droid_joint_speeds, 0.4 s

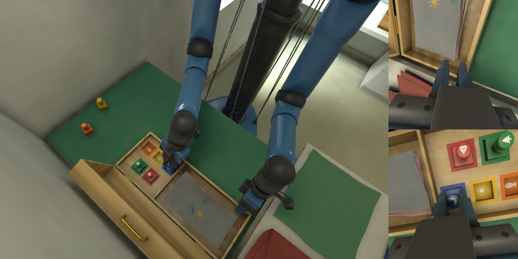R joints -29 26 71 -11 -80 32, 605 34 62, 35 -1 -94, -3 -100 0, 22. L joints 15 12 98 5 -89 -104, 569 323 93, 37 0 -93, -93 1 -37, 18. Torso joints 674. Base. Camera 757 223 804, -39 -25 -89, -63 78 6

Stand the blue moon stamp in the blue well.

[0.00, 0.00, -0.03, -0.01, 0.03, 0.01, 1.00, 0.00, 0.00, -0.01, 0.00, 0.00, 0.00, 0.81, 0.000, 0.000, 0.000, 0.000]
